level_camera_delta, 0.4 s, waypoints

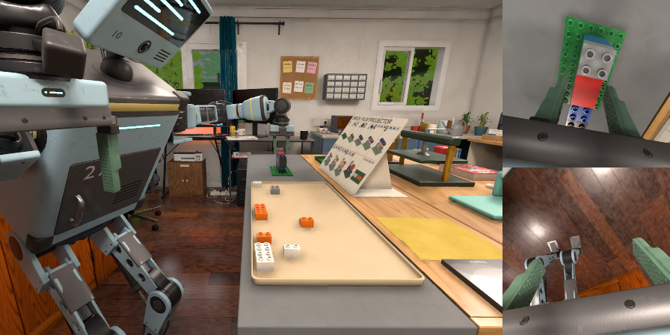R -203 95 243, 0 100 1, -41 0 -91, 110. L 142 199 1135, 0 100 -1, 100 0 1, 45. Base. Camera 1097, 0 24 97, 100 -1 0

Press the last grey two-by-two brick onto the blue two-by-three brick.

R500500501499500499500 L499468488500500500500 B499500500
